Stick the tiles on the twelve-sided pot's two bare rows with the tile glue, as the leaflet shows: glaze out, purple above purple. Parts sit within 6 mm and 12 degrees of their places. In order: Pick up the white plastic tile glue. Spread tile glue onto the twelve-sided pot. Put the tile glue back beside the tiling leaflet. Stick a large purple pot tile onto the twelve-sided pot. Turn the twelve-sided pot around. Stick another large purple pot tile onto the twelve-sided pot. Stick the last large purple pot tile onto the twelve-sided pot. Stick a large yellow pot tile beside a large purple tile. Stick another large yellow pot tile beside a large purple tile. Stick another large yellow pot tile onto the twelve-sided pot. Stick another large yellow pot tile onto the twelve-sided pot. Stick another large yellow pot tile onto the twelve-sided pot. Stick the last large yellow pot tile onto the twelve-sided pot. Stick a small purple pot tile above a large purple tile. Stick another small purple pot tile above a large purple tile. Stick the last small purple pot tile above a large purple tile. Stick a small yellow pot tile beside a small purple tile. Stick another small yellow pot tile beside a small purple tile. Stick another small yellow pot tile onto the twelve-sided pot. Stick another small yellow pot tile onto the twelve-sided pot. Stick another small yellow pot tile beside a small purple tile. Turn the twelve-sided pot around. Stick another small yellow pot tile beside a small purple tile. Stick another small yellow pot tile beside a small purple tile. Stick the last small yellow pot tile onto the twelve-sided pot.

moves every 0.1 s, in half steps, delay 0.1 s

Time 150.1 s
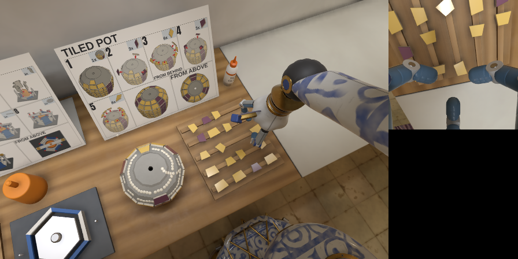C566 R553649317497600508528493596041t500471633i524514633m475514633e575544242

R549592544489522496500
R535570531492516498500
R521544519497512498500
R509520508
hold
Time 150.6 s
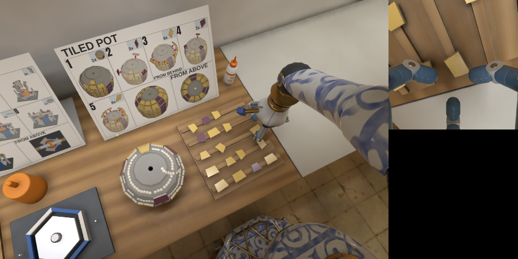C566 R563668326500600500543500590041t500471633i524514633m475514633e567556260

hold
hold
hold
R500508500
R500518500
R500528500
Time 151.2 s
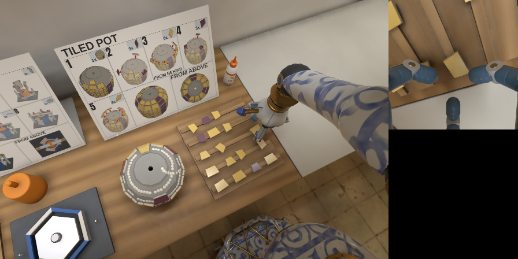C566 R563669326500600501543499590041t500471633i524514633m475514633e567557261

R500534500
R500532500
R500524500
hold
hold
